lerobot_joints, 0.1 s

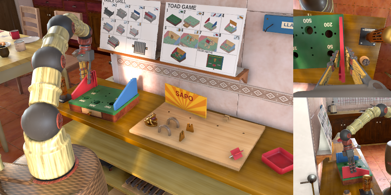R joints -15 49 13 51 5 74 27, 757 216 124, -14 5 -99, 25 97 1, 23. Torso joints 159. Base. Camera -697 -598 829, 85 27 -46, 27 -96 -6
{"j1.pos": -14.8, "j2.pos": 49.2, "j3.pos": 12.7, "j4.pos": 50.6, "j5.pos": 4.8, "j6.pos": 74.1, "j7.pos": 27.5, "grip.pos": 17, "t1.pos": 158.8, "forward.pos": 0.0, "left.pos": 0.0, "turn_left.pos": 0.0}

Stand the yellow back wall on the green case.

{"j1.pos": -14.6, "j2.pos": 49.0, "j3.pos": 11.1, "j4.pos": 49.3, "j5.pos": 4.7, "j6.pos": 77.2, "j7.pos": 27.5, "grip.pos": 39, "t1.pos": 158.9, "forward.pos": -0.2, "left.pos": -0.2, "turn_left.pos": 0.0}
